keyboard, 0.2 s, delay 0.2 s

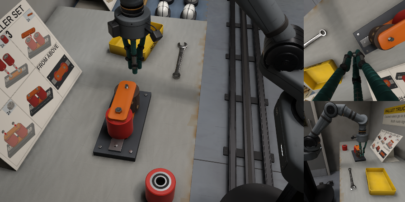R -48 660 767, 1 100 -1, 2 -1 -100, 16. Base. Camera 757, 1 73 68, 100 -1 0

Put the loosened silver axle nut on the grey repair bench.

> d1 f27 w3 e13 x8
